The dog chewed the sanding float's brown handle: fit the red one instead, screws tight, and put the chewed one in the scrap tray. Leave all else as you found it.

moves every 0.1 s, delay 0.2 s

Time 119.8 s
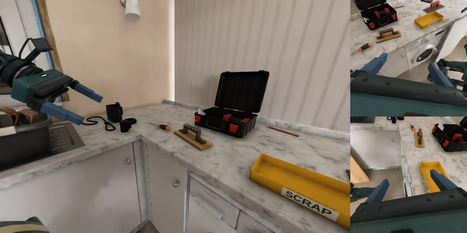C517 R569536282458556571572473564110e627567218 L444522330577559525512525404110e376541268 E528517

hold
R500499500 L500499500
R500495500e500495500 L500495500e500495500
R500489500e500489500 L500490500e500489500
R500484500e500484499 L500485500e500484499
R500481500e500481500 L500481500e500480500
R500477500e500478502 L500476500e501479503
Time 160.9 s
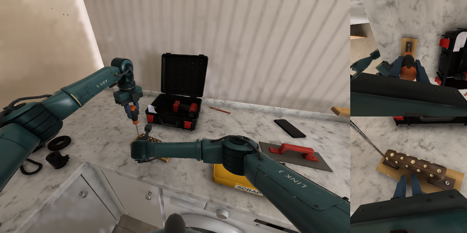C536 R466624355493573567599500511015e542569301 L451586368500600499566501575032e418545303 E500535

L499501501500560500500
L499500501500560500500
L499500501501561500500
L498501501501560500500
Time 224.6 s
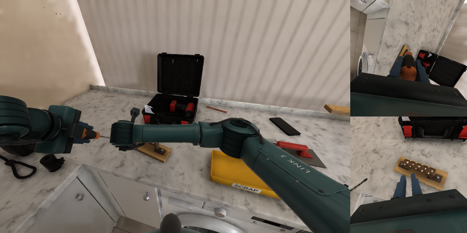C536 R456599345489574566599500516015e538558306 L427572319497577564506436577032e367539242 E497536

E372506
E377506
E398505
E432503
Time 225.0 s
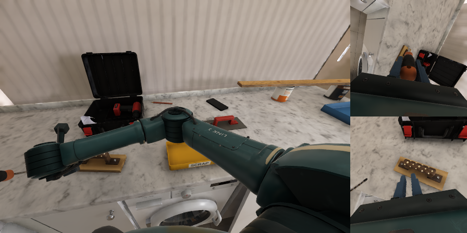C537 R405599311460574553580500560015e495557314 L391571275467577555470436571032e374538178 E469537

hold
hold
hold
hold
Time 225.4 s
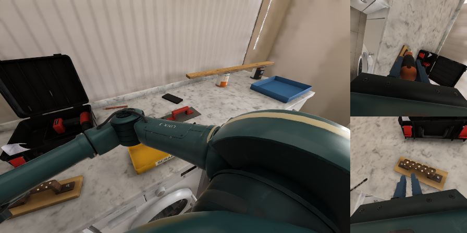C538 R384598279446574539559500581015e469557309 L381571241453577543450436559032e393538144 E452538

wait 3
B500500505
B501501517
B502502532
B502502546
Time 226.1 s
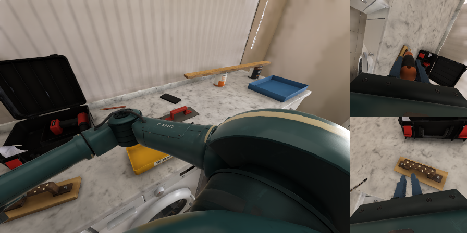C538 R384598278446575539558500581015e468557308 L381571240452577543450436559032e394538141 E452538

B502503557
L501499500 B503503566
B503503572
B503503574
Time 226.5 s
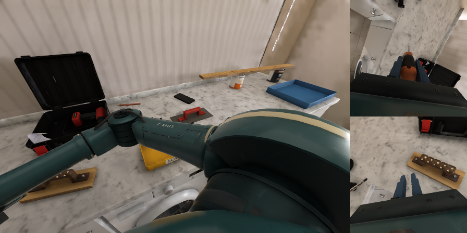C538 R384598278446575539558500581015e466557308 L381571240452577543450436559032e395538140 E452538

R500500500 B503504571
B503504566
B502503557
B502502546
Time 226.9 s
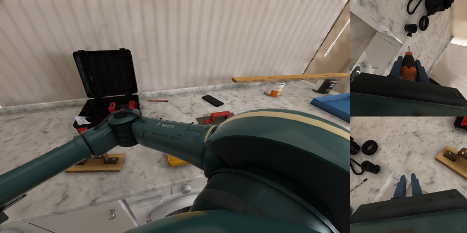C538 R384598278446575539558500581015e469557309 L381571240452577543450436558032e394538143 E452538

B502501533
B501501518
hold
hold
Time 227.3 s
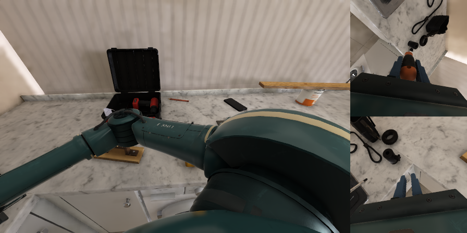C538 R384598279446574539558500581015e469557309 L381571240452577543450436558032e394538143 E452538

hold
hold
hold
R509502520499497494512
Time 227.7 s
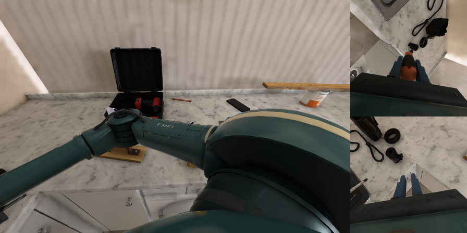C538 R384598278446574539558500581015e469557309 L381571240452577543450436559032e393538143 E452538

R518504540497494488500
R521505549496492485500
R521505548496492485500
R520504547496492486500
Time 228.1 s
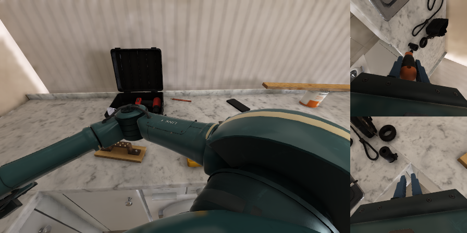C538 R388600289453582533553496585015e475555319 L381571240452577543450436558032e394538143 E452538

R521504547495492486500
R521504547495491486500
R521505547495491486500
R521504548494491486500
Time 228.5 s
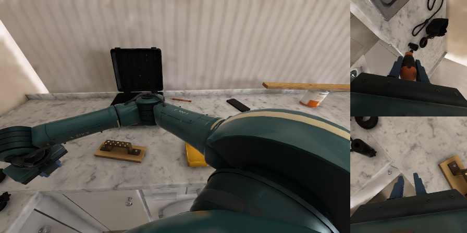C538 R396601307466591524542492590027e483554327 L381571240452577543450436558032e394538143 E452538

R522504548494491486500
R521504547494490487500
R521505547494490488500
R518510541494492489500
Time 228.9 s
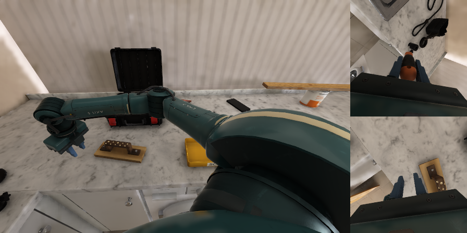C538 R406603327484598511528494596027e489552333 L381571240452577543450436558032e394538143 E452538

R515514532495494491500
R509511518497496495500
hold
hold
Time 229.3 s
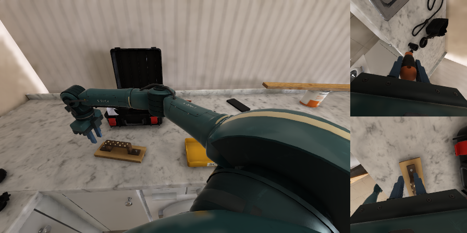C538 R413607344499600500516500599027e489551333 L381571240452577543450436559032e393538143 E452538

hold
hold
hold
hold
